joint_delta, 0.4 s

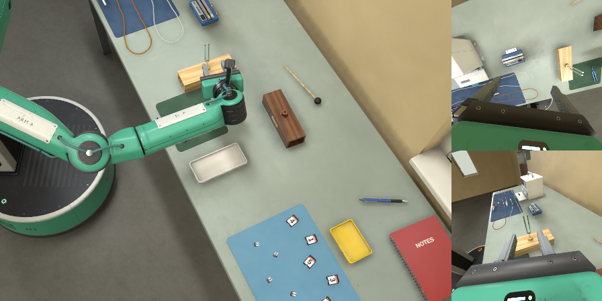R joints 65 20 -58 52 -55 82 -85, 720 -50 178, -24 90 -37, 97 26 0, 44. L joints 93 38 -82 82 -89 101 -136, 678 239 289, 0 0 -100, 0 -100 0, 110. Torso joints 628. Camera 728 -947 1377, 2 46 -89, 100 1 3

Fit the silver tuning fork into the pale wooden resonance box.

done
